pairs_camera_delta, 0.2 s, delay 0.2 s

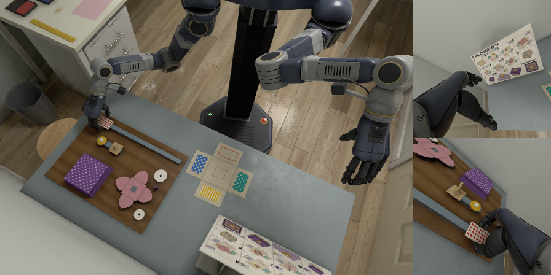R -437 -69 1132, -3 45 89, -47 78 -41, 39, tips 15 20 124, 24 74 125, 6 74 125, -10 40 63, -22 39 58. L 357 54 687, -1 43 90, 14 -89 43, 96, tips 15 12 123, 21 -106 124, 4 -106 125, -13 -107 122, -28 -104 102. Base. Camera 1020, 1 -44 -90

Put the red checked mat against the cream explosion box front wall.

R: position x=+1 y=-5 z=-11 grip=-15 thumb thumb_x=+0 thumb_y=+4 thumb_z=+0 index index_x=+0 index_y=-3 index_z=-1 middle middle_x=+0 middle_y=-3 middle_z=-1 ring ring_x=+0 ring_y=+1 ring_z=-2 little little_x=+1 little_y=+1 little_z=-2 | L: position x=+0 y=+0 z=+0 rotation rx=+0.0 ry=-0.1 rz=+0.1 | base forward=+0 left=+0 turn_left=+0.0
